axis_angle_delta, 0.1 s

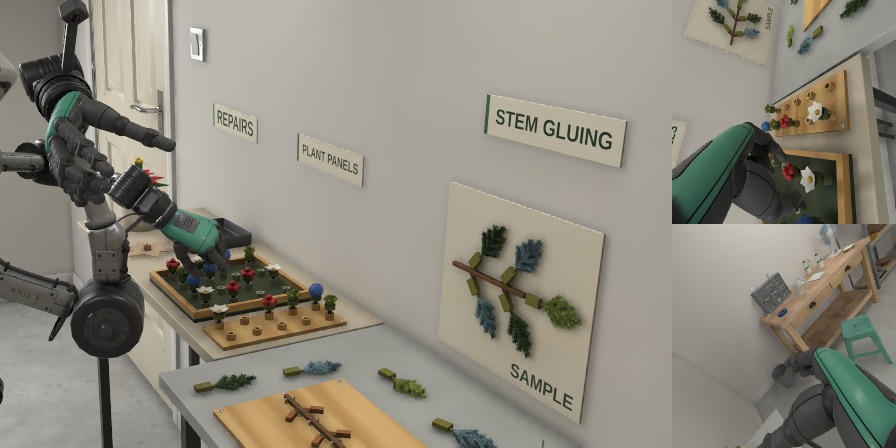R 357 -451 1224, 73 -58 -35, -65 -75 -10, 96, tips 15 -12 123, 21 106 124, 4 106 125, -13 107 122, -28 104 102. L 538 100 880, 33 35 -88, -79 61 -5, 25, tips 15 -19 124, 15 -74 125, 6 -43 74, -10 -40 66, -21 -40 59. Base. Camera 271 -1342 1414, 32 90 -28, 94 -33 3

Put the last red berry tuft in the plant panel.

right position: 0.0 0.0 0.0
left position: 3.2 -2.5 1.5; rotation: 0.35 -0.01 0.94 8.3; thumb: 0.0 0.0 0.0; index: 0.0 0.0 0.0; middle: 0.0 0.0 0.0; ring: 0.0 0.0 0.0; little: 0.0 0.0 0.0
base: 0.0 0.0 0.0
